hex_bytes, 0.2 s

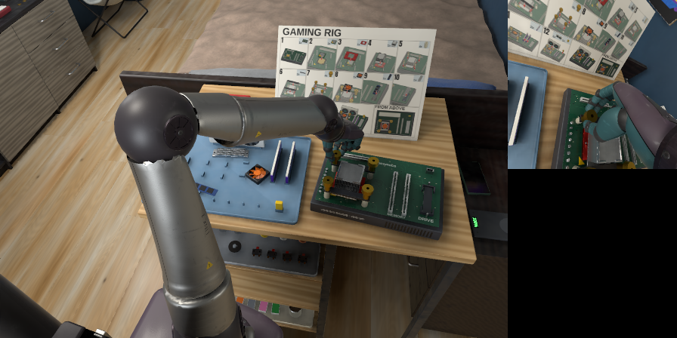R 146 668 652, -1 100 0, 66 0 75, 15, tips 15 33 124, 24 62 124, 6 64 125, -10 41 62, -21 40 56. Base. Camera 774, -6 73 68, 100 8 0

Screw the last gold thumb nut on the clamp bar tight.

8057FE8067FD806A09FE980D85F7C88037CF7F87FA7B97E18017FF7EE80180D7F6800800800
